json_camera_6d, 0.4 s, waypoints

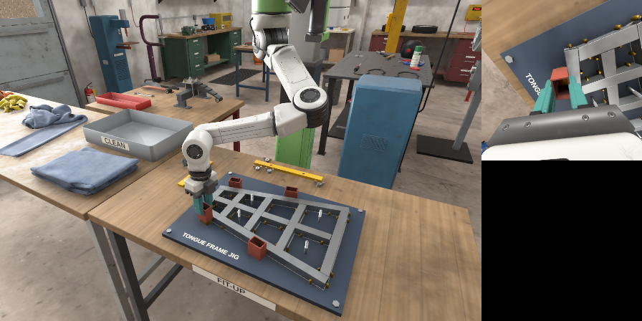R -119 152 901, 2 87 50, 64 -39 66, 30. Base. Camera 658, -1 -87 -50
{"arm": {"position": [-0.119, 0.152, 0.901], "rotation": [-0.768, -0.310, 0.561, 0.640, -0.394, 0.659], "gripper": 0.030}, "base": [0.000, 0.000, 0.000]}

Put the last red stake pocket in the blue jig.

{"arm": {"position": [-0.118, 0.167, 0.910], "rotation": [-0.768, -0.310, 0.561, 0.640, -0.393, 0.660], "gripper": 0.000}, "base": [0.000, 0.000, 0.000]}
